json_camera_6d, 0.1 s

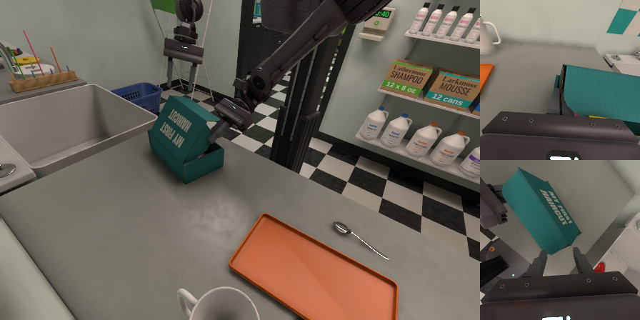R -187 -233 702, -21 93 31, -94 -9 -34, 52. L -83 -63 645, -67 72 -20, -70 -53 47, 2. Base. Camera 475, 9 -78 -62
{"right": {"position": [-0.187, -0.233, 0.702], "rotation": [0.282, 0.364, -0.888, -0.937, -0.095, -0.336], "gripper": 0.052}, "left": {"position": [-0.083, -0.063, 0.645], "rotation": [-0.236, -0.456, -0.858, -0.704, -0.529, 0.475], "gripper": 0.002}, "base": [0.000, 0.000, 0.000]}

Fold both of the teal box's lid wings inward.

{"right": {"position": [-0.175, -0.219, 0.684], "rotation": [0.452, 0.452, -0.769, -0.878, 0.072, -0.474], "gripper": 0.052}, "left": {"position": [-0.084, -0.063, 0.645], "rotation": [-0.235, -0.452, -0.860, -0.703, -0.532, 0.472], "gripper": 0.001}, "base": [0.000, 0.000, 0.000]}
